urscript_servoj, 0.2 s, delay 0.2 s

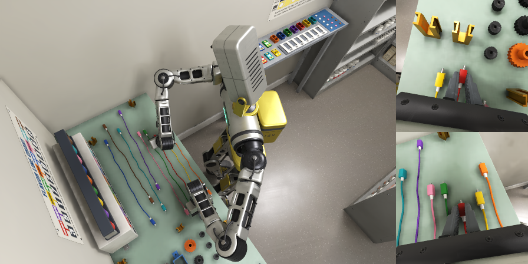R joints 87 5 -121 93 -111 96 -20, 420 -109 20, 26 -58 -77, -91 -41 0, 14. L joints 83 66 -122 134 -117 90 9, 229 320 15, -17 37 -91, 91 41 0, 14. Torso joints 457. Base. Camera 349 559 1277, -11 -47 -88, -99 14 5
servoj([1.5119, 0.0932, -2.1185, 1.6226, -1.9336, 1.6676, -0.3539]) # right
rq_move(223) # right
servoj([1.4423, 1.1595, -2.1228, 2.3408, -2.0429, 1.5647, 0.1498]) # left
rq_move(223) # left
set_torso([0.457])
set_base([0.000, 0.000, 0.0000])

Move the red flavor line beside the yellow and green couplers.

servoj([1.5132, 0.0934, -2.1184, 1.6242, -1.9328, 1.6681, -0.3530]) # right
rq_move(197) # right
servoj([1.4412, 1.1587, -2.1240, 2.3407, -2.0448, 1.5635, 0.1510]) # left
rq_move(197) # left
set_base([0.000, 0.000, -0.0001])
